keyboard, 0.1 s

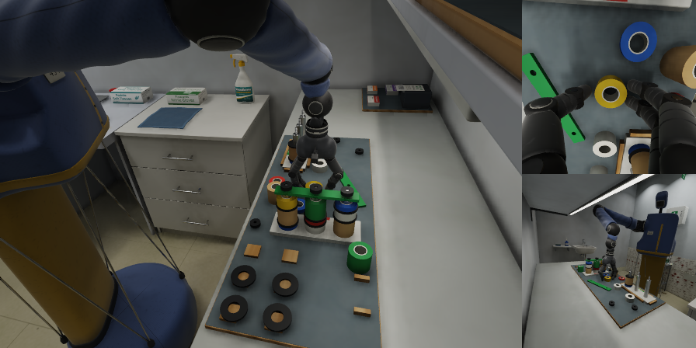R 117 563 746, -1 100 -1, -97 -1 26, 58, tips 0 -41 177, 15 39 178, -15 39 178. Camera 600, -5 56 83, 100 8 0

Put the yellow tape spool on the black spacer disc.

> x6 thumb 0 6 0 index 0 -4 0 middle 0 -4 0
